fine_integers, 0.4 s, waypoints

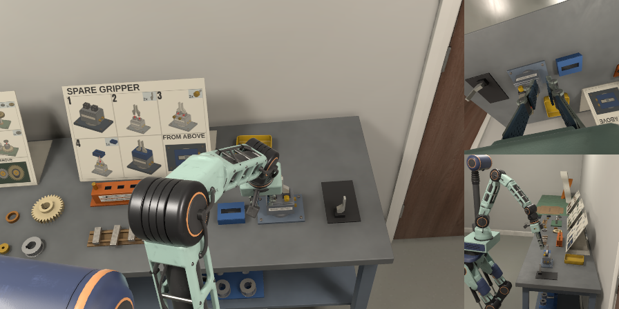R 512 -51 977, 30 4 -95, -11 99 1, 22. Camera -206 -157 2002, 64 15 -75, 11 -99 -10
51166,-5068,97720,-1580,28309,325,2187

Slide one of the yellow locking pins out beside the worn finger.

52180,-7661,97453,-1571,28338,276,2212
